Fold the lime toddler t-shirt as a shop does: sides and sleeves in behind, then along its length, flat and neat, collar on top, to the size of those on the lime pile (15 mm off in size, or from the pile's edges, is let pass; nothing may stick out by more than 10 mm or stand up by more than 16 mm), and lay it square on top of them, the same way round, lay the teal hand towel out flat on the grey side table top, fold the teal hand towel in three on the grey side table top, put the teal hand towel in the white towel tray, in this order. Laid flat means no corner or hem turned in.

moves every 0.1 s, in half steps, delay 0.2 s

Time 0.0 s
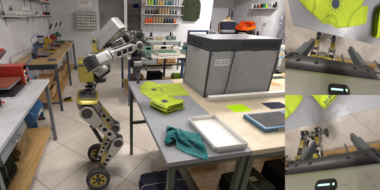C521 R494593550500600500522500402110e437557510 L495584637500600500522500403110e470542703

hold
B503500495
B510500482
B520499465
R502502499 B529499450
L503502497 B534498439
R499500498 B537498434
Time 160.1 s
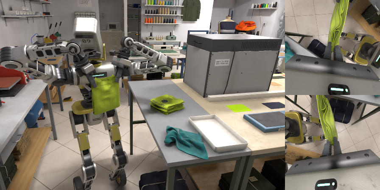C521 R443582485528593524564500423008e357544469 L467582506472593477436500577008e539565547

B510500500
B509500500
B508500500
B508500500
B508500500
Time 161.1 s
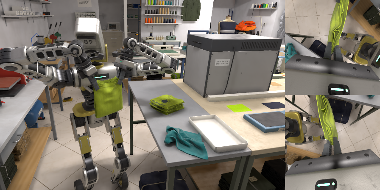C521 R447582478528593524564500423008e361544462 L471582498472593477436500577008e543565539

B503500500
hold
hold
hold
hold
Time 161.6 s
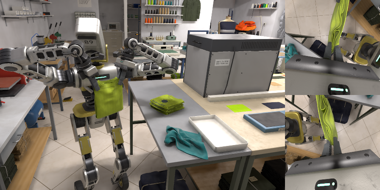C521 R448582476528593524564500423008e362544461 L472582496472593477436500577008e544565538

hold
hold
hold
hold
hold
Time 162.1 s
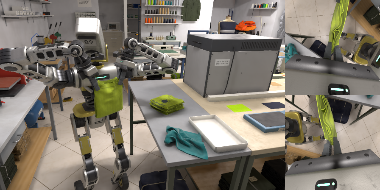C521 R448582476528593524564500423008e362544461 L472582496472593477436500577008e544565538

hold
hold
hold
hold
hold
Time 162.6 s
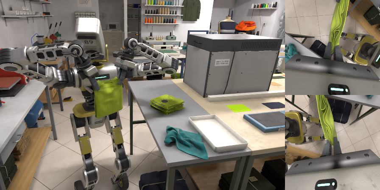C521 R448582476528593524564500423008e362544461 L472582496472593477436500577008e544565538

hold
hold
hold
hold
hold
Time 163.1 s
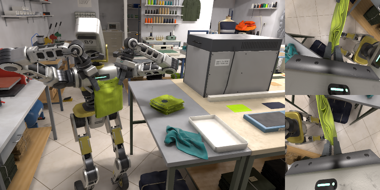C521 R448582476528593524564500423008e362544461 L472582496472593477436500577008e544565538

hold
B500500501
B499500508
B498500520
B498500533
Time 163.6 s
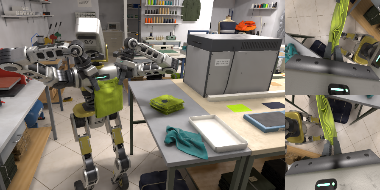C521 R448582476528593524564500423008e362544460 L472582497472593477436500577008e544565539

L501500502 B497500544
R503500500 B496500554
L501500502 B495500563
B495499569
B494499573
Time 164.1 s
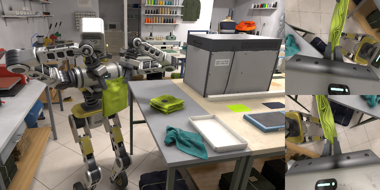C521 R458582481525593528574500432008e375544454 L479582504475593473427500568008e545565555

B494500576
B494500576
B495500574
B495499570
B495499565
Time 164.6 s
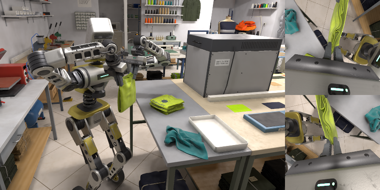C521 R476582496516593533589500455008e403544446 L490582524483593467411500545008e539566591

B496500557
B497500547
B497500536
R499500498 B498500524
B499500511
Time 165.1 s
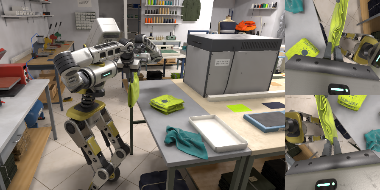C521 R489582512508593536598501478008e431544446 L495582542492593464402500522008e525566621

R499500498 L500500497 B501500508
B502500516
B503500522
R501500502 B502500517
hold
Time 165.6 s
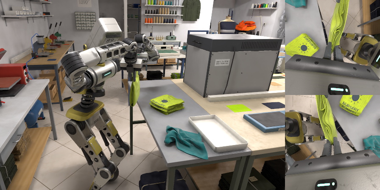C521 R491582515506593537599500483008e436544446 L496582546494593464401500517008e523566624

B500500502
B500500502
B500500504
B501500506
B501500508
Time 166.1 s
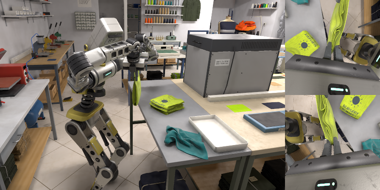C521 R493582517504593537599500487008e441544447 L497582548495593463401500513008e521566628

B501500509
B501500510
B501500511
B501500513
B502500514
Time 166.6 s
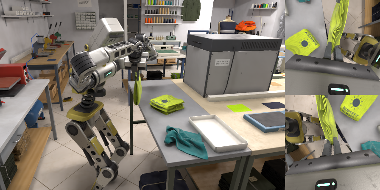C521 R495582519503593537600500490008e445544447 L498582551496593463400500510008e519566631

B502500515
B502500515
B502500516
B502500516
B502500517
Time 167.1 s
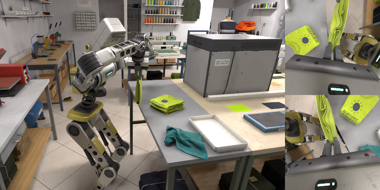C521 R498582523501593537600500495008e451544448 L499582554498593463400500505008e517566635

B502500517
B502500518
B502500518
B502500518
B502500517
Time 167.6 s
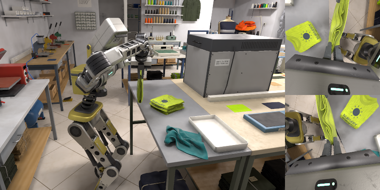C521 R501582528499593537600500502008e459544450 L500582559500593463400500499008e513566641

B502500517
B502500516
B502500515
B502500515
B501500514
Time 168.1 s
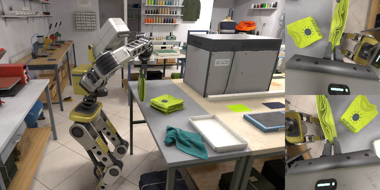C521 R504582533497593537600500508008e468544453 L501582564503593463400500492008e508566646

B501500513
B501500512
B502500511
B501500510
B501500509
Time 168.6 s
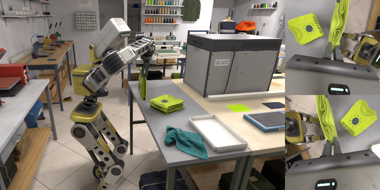C521 R506582537495593537599500513008e474544455 L502582567505593463401500487008e505566651

B501500507
B501500505
L500500500 B500500504
hold
hold
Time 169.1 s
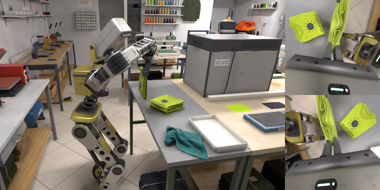C521 R508582539494593537599500516008e478544456 L502582570506593464401500484008e502566653

hold
hold
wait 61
B500500502
B500500512
B500500528
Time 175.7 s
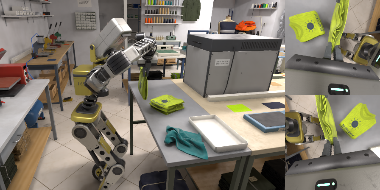C521 R508582539493593537599500517008e478544456 L502582570506593464401500483008e502565653

B500500543
R500500503 L500500503 B500500555
B500500564
B500500569
B500500569
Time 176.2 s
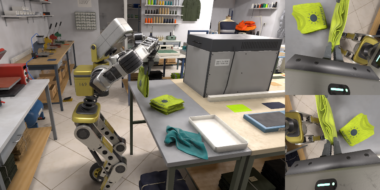C521 R510582554487593535594500533008e495544467 L499582583512593465406500467008e485566665

B500500564
R500500500 B500500556
B500500544
B500500530
B500500514
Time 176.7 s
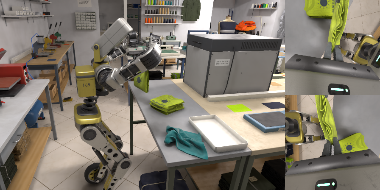C521 R510582572480593531585500552008e512544482 L493582598519593468415500448008e464566674

R500500497 L502500499
hold
hold
hold
hold
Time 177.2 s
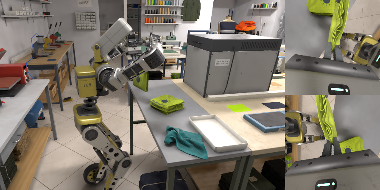C521 R509582574479593531583500556008e516544487 L492582600520593469417500444008e458566676

hold
hold
hold
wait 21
R502500490 L502500490
R507500477500498500500 L505500478500498500500
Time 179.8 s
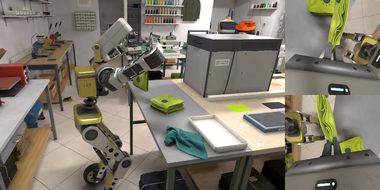C521 R509582575479593531583500556008e517544487 L492582600520593469417500444008e457566676

R513500456 L510500456
R519502441500496500500 L516502438500496500500
R524504429500494500500e483532444 L519504425500496500500
R528504423e479534442 L522504420499494498500
R526504424500496500500e481536448 L524504421499494498500
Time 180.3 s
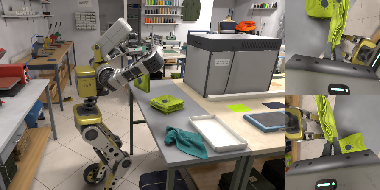C521 R512582566479593531582500557008e515548480 L494582592521593470418500443008e464563670

R528506430500494500500e483534457 L524504429500494500500
R528508439500494500500 L523508437500496500500
R527508444499494498500 L523508443499496498500
R528508452499494498500 L522508448499494498500
R526508459 L521510457499494498500
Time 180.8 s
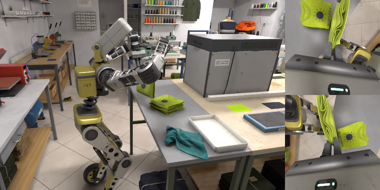C521 R520584545477593530579500561008e510560465 L501584570523593471421500439008e476557651

R525510467498496501500 L519510464498496501500
R525512474498496501500 L520512471498496501500
R526516479498496501500 L522516477
R528520480 L525520480498498501500
R529524484498498501500 L526524481498498501500
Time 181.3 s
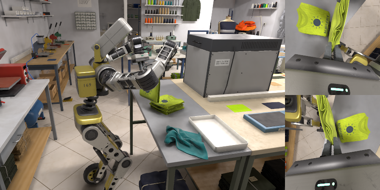C521 R527587535475593528576501565008e509564462 L507587559524593471424499435008e481557643

R530526489497498503500 L527524486498496501500
R531526493497496503500 L529524492497496503500
R529522497 L529522497
R528518503497498503500e510490512 L528518503497498503500e503510503
R526516510495500504500 L525516508495500504500
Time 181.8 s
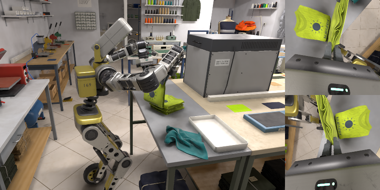C521 R535593532473593526575503566008e510566462 L514593556523593470425497434008e483560639

R525514518495500504500 L525514518494500505500
R526514523494500505500 L527514524494500505500
R526512525495500507500 L526512525495500507500
R526514525497500505500 L523514525497500505500
R525516524495500504500 L525516524495498507500
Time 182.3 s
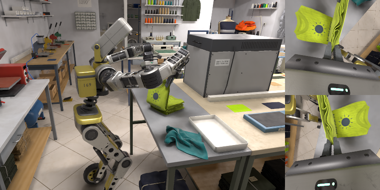C521 R543597536469592522574510567008e516563471 L522598560519592466426491434008e484566643

R525518524494500505500 L526518523494498505500
R526522523495500507500 L526522523494500505500
R526524523495500507500 L526524523495500507500
R525526521494500505500e520496540 L526526523495500507500
R525528521494500505500 L525526521495500507500
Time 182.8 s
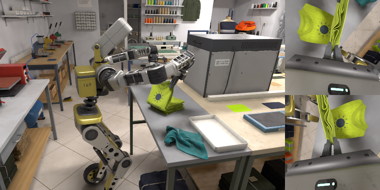C521 R550603542463591518573517566008e523562481 L529603566514591462427483434008e484572646

R525526521494500505500 L524528519494500505500
R524528519495500507500 L524528519494500505500
R522528518495500507500 L522528521495500507500
R520526518495500504500 L521526519497500505500
R520528518495500504500 L521526516495500504500
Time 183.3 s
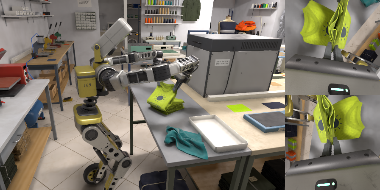C521 R556609548458590513572524565008e527563490 L535609571509590457428476435008e484578647

R521528516495502504500 L520528515495500504500
R521528516495500504500 L518528516497500505500e503514500
R518528516495500504500 L517528515497500505500e500510500
R514528514497500503500 L517526515495500504500
R514526511497500503500 L517526515
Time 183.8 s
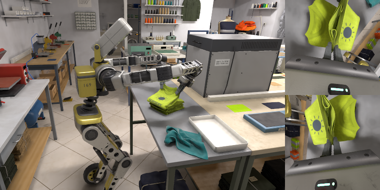C521 R562618553454588508571531564008e532567503 L540618576504588453429469436008e484584647

R514522511 L514524511498500501500
R514524511498500501500 L512524511
R513522510 L512520511
R509518508 L509518508498498501500
R505510506500500500500 L507512505
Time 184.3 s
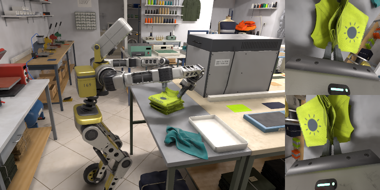C521 R565624556452588507570533563008e534571510 L544624579502587451430467437008e484587647

R504506505 L504506502
R503504503 L501502502
L501502502
hold
hold
